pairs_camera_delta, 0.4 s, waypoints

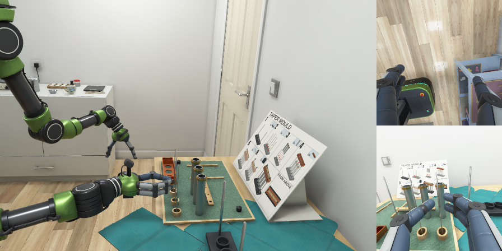R -67 174 871, 98 -2 20, 19 32 -93, 16, tips 0 -17 146, 12 16 147, -12 16 147. L -356 159 1500, -4 94 33, 99 8 -10, 126, tips 0 75 145, 12 -74 147, -12 -74 147. Base. Camera 1407, 5 -94 -33

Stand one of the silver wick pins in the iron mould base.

R: position x=+27 y=+1 z=+7 rotation rx=+0.1 ry=-0.1 rz=+0.1 thumb thumb_x=+0 thumb_y=+1 thumb_z=+0 index index_x=+0 index_y=+0 index_z=+0 middle middle_x=+0 middle_y=+0 middle_z=+0 | L: position x=+0 y=+0 z=+0 | base forward=+1 left=-1 turn_left=+0.0
